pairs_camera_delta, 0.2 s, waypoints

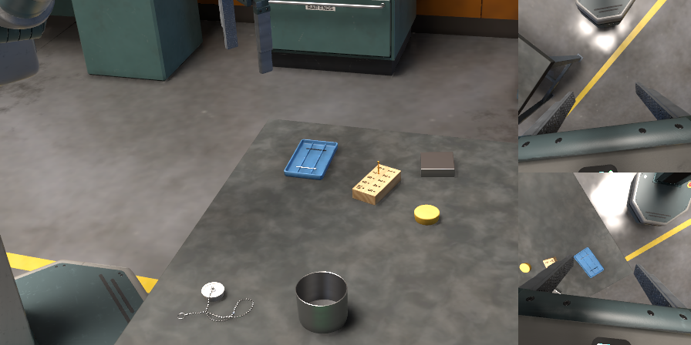R -22 -227 1535, 9 84 54, -48 -44 76, 128. L -38 -452 1891, 8 84 54, -48 -44 76, 128. Camera 887, -9 -84 -54

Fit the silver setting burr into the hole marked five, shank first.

R: position x=+0 y=+8 z=+6 | L: position x=+1 y=+8 z=+6
